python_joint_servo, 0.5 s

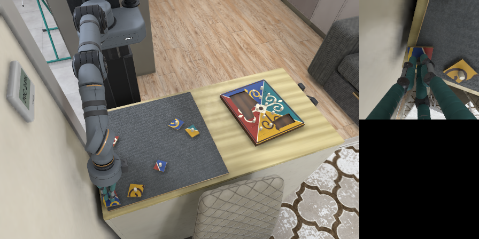R joints 10 -4 79 40 -26 61 -76, 768 -120 36, 15 -15 -98, -85 49 -21, 11. Torso joints 887. Base. Camera 1137 21 921, -56 19 -81, 32 95 0
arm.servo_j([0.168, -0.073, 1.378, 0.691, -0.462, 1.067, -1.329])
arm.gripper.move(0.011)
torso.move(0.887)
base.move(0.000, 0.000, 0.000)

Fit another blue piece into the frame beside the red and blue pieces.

arm.servo_j([0.170, -0.076, 1.350, 0.715, -0.463, 1.071, -1.330])
arm.gripper.move(0.000)
